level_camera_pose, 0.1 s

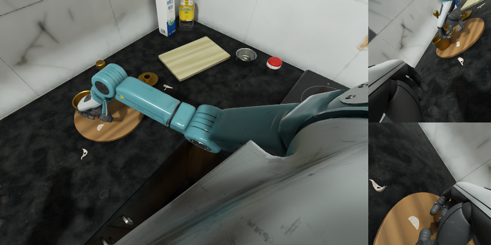R -295 530 349, 0 100 0, -98 0 19, 16, tips 17 25 106, 17 69 107, 6 43 74. L -412 463 52, -4 98 17, 18 17 -97, 18, tips 17 -24 106, 17 -70 108, 6 -44 74. Base. Head -37 57. Camera 584, 0 84 54, 100 0 0
R426632337500600500402500519016t500500500i500500500m500500500 L397616263496598517518517403018t500500500i500500500m500500500 B500500500 E500500

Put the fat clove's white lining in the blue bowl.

R424633338500600500402500520017t500501500 L397616263496598517518518403018i500500499
